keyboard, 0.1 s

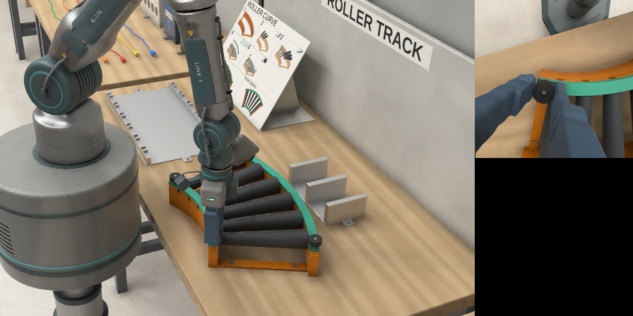R -26 903 1165, -1 100 1, 14 -1 99, 26. Base. Camera 1838, 1 52 85, 100 -3 0

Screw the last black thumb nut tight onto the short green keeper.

> d2 s2 e13 x26
